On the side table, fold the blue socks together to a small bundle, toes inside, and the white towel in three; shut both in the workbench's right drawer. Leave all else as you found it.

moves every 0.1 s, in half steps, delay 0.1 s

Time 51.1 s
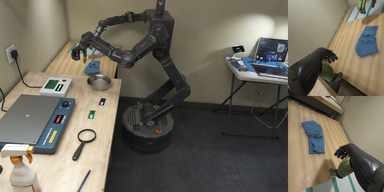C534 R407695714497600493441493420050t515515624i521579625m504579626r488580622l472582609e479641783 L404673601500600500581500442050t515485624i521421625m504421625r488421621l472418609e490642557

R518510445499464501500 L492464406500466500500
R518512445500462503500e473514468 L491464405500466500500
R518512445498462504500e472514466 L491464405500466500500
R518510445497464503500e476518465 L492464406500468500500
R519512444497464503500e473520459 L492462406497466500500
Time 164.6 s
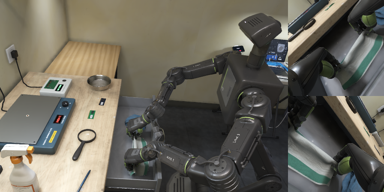C534 R502717468498599514401500486001t515531624i521547624m504548626r487547622l472549609e561652532 L505718422504599511593500464000t516466624i521451625m503453625r487453622l473451609e570637355

Rt500489501i500523502m500522500r499525501l500525501 Lt499514501i500476500m501475501r499476501l499475500
Rt500483501i499526500m501525500r500518500l502521499 Lt498519501i499477500m501479500r500477500l501481499
Rt500480501i499522499r502509499 Lt499520501i499479499m501483499r501486499l501490499
Rt500492500i499510499r501506499l501506499 Lt499509500i500492499m500492499r501494499l501494499
Ri500502500m500502500 Lt500502500i500498500m500496500
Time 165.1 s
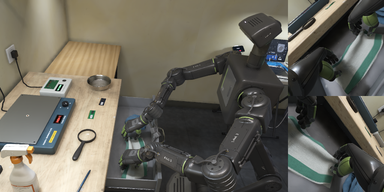C534 R501717468497599514401499486042t515518624i521575625m504575625r487571622l472575610e561652532 L504718422504599511593500464041t515482624i521425625m504426625r487426622l472426610e570637355

Rr500504500 Lm500500501
hold
R504500502 L504500502
R508512500 L508514503
R514524501 L513530502
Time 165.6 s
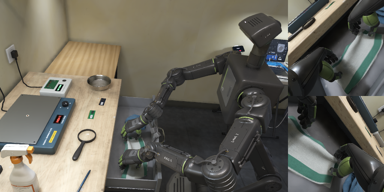C534 R501719468497599514401499486043t515518624i521575625m504576625r488576622l472578610e561653532 L505719422504599511593500464043t515482624i521425625m504425626r487425622l472422609e570638355

R511530500 L510534502
R507530502 L506530500
R504518502 L501518501
L506512500t500499500r500498500
R501506501 Lm500498501
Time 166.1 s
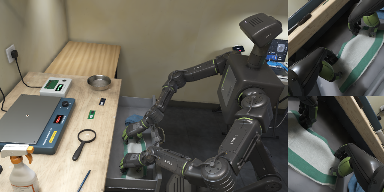C534 R503724467497599514401499486042t515519624i521576625m504576625r488576622l472578610e562655531 L505724422503599511593501464042t515482624i521425625m504426625r488425622l472422609e570641356

Lm500497501
Lr500498500
Lm499497501
Ri500500501 L504508499t500499501r500498500
Rt501497501i500503501m500502500r500503500l500503500 L504506499t500501501i500497500m499494502r500495500l500497500
R500504503i500504501 L501506499t501502501m500493502r500495500
R497504503t501494501i500507500m500505500r500505500l500505500 L499506499t501506500i500495500m500490501r500493500l500495500
R497506503t501493500i500507500 L497506500t501506500m500490501r500496500
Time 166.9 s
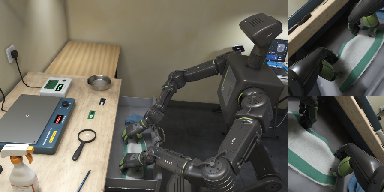C534 R502724467497599514401499486046t515517625i521577626m504577625r488578622l472580610e562655530 L505724422504599511593501464045t515483625i521422625m504423625r488420621l472420609e569640356

R497506503t501493500i500507500m500504500r500504500l501504500 L497506500t500507500i500496500m500490501l500496500
R497504503t501492500m500503500r500504500l501504500 L497506500t499508500i500497500m500490501r500498500l500497500
R497504503t501489500i500505500m500505500r500506500l500505500 L497506500t499510499i500495500m500489500r500496500l500495500
R496504504t501490499i500505499l500503500 L497506500t499509499m500490500l501498501
R496504504t501488499i500508499m500506500r500505500l500504499 L497506500t499511499i500494500m499488500r500495500l500495499
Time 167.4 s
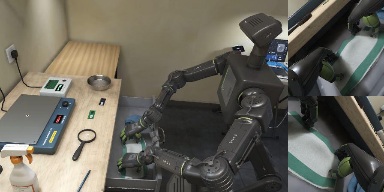C534 R501724467497599514401499486059t515510625i521583626m504584625r487585622l472588610e562655530 L503724422503599512593501464062t516491624i521416625m504414625r488415621l472413609e569641357

R497504503t501488499i500510499 L497504500t499510499
R496504501t500488499i500510499m500505500r500505500l500504498 L497504500t499512499i500495500m499486501r500495500l500495498
R496502501i500507500l500503499 L497504500m499487501
R497502503t500492499m500505500r500505500l500505498 L496504498t500509499i500495500m500487500r500495500l499493497
R496500501t501496500i500500501 L496506498t500505500
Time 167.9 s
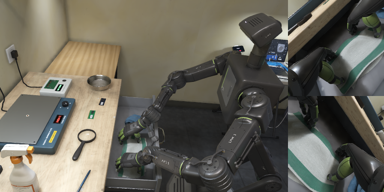C534 R499724467498599514401500486083t515495623i521595625m504591625r487592622l473591609e562655529 L502724422503599512593501464083t514504623i521409625m504403625r488408621l473409609e568641358

R496500501t500498500 L497504500t501499501r500497500
Rt500501501 Lt501494501i500501500m499496500r500503500l499499500
Rt500503501 Lt501483502i500507501m500504501
Rt500504501 Lt501471500i500513500m500510501
R503496503t500506501e494492500 L503500500t501464498i500517500m500513501r500503500
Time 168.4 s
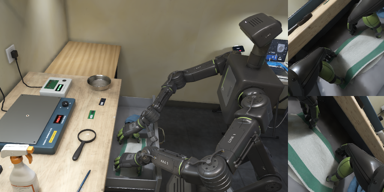C534 R498724467497599514401499486086t515493624i521594626m504594625r487594622l473595607e562655528 L501724422503599512593501463078t515497625i521410626m504400625r488408621l472408608e567640358

R503472503t500506501i501500500 L506476500t501477497i500511499r500504500l500503501e499482493
R506442503t500506501 L510446499t500488497i500511498m500514499r500513500l500513501e503464483
R513420502 L514420501t500499499i500509499m500514499r500517500l500517501
R518412502t500501500 L520414501t499519502i500493500m500505500r500504500l500503500
R524410502i499500500 L524410502t499532502i500478501m500487501r500485500l500485497
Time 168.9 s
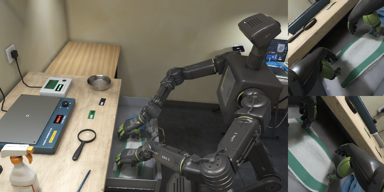C534 R500712467497599514401499486079t515500625i522594626m504594625r487594622l473595607e559648534 L503712422504599511593501464030t516469622i521429624m504421625r488423621l472422609e570633353

R523406501e487456518 L524406502i500478501l500483497
R518406502e485452514 L518404502
R514402501e486452508 L514400501
R510404502e487454504 L510402502l500499500
R503406503e489454500 L504406502
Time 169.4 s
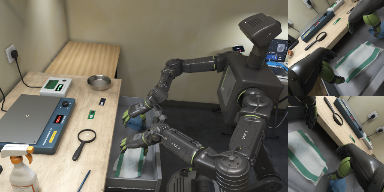C534 R504687467497599514401499486080t515499625i521594626m504594625r487594622l473595607e555636538 L507687422504599512593501464080t515501624i521406626m504406626r488405621l472405607e575623348

R501440501e494472500 L501442501
Re497488497
hold
hold
L503498503
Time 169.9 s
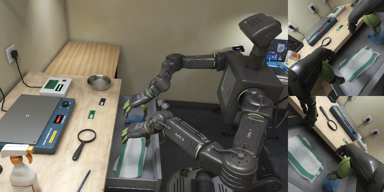C534 R504677467497599514401499486080t515499625i521594626m504594625r487594622l473595607e555632538 L507677422504599512593500464080t515501624i521406626m504406626r488405621l472404607e575621348

R503498503
R504498504 L504496504
R503498506 L504496504
hold
L503498503
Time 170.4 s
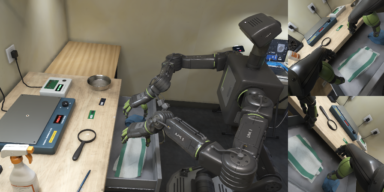C534 R504677468497599514401499486080t515499625i521594626m504594625r487594622l473595607e555632538 L507677422504599512593500464080t515501624i521406626m504406626r488405621l472404607e575621348

hold
hold
L507498490501496516500t500489501i500508500m500509500r500510500l500508502
L514498479503492530500t500487501i500510500m500512500r500513500l500511502
L519498474506492536500t500488500i500510500m500512500r500512500l500510502
L521498475507492537500t500491500i500510500m500512500r500512500l500513500
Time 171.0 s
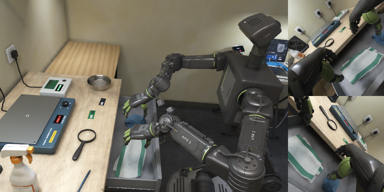C534 R504677468497599514401499486080t515499625i521594626m504594625r487594622l473595607e555632538 L509677418486598513593518468059t515490625i521416626m504416626r488417621l473415609e584622343

L519500477506492536500t500492500i500511500m500512500r500512500l500513500
L516500477506492536500t500491500i500511500m500513500r500512500l500511500
L515500478504492537500t500491500i500513500m500513500r500512500l500512500
L518500475504492537500t500489499i500514499m500513499r500512500l500512500
L525502474506492536500t500489499i500513499m500506499r500507500l500508500
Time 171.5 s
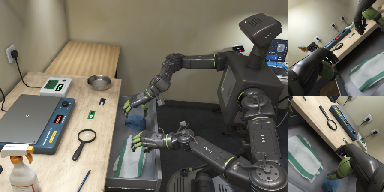C534 R504677468497599514401499486080t515499625i521594626m504594625r487594622l473595607e555632538 L512677412454587516584549476027t515477625i521434626m504436626r488435622l472434609e596622339

L538508473506492536500t500489500i500507500m500506500r500505500l500505500
L562518473506494533500t500498500i500502500m500501500r500503500
L586528475506498530500t501484495i500509497m500507498
L597532475506500524500t500497499i500503499m500501499
L601534477505500520500t502482494i499509497m500505498
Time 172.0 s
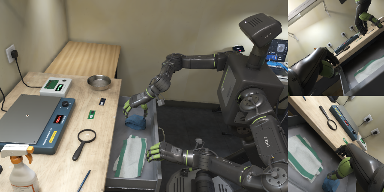C534 R504677468497599514401499486080t515499625i521594626m504594625r487594622l473595607e555632538 L530683404431571517568571482001t516461622i521446624m504443624r488441622l473439609e605620337

L601538477505500517500t499504502i500496501m499498501
L595542482504500516500t501495498i500502499m500502500
L576558506504500513500t499509503i501495502m500497502
L548576532501500510500t501495499i500503500m500501500e450596525
L523586552t501486494i500507497m500504498e442610537
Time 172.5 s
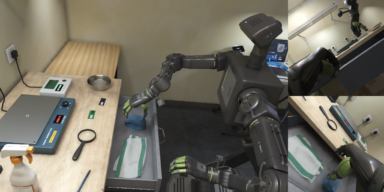C534 R504677468497599514401499486080t515499625i521594626m504594625r487594622l473595607e555632538 L551697403423561520559580485004t515462623i521444625m504443625r488441622l473439609e600632339

L505586564t500503501i500498500m500499500e446608547
L493584566t499508503
L486576565
L473550550
L460526534
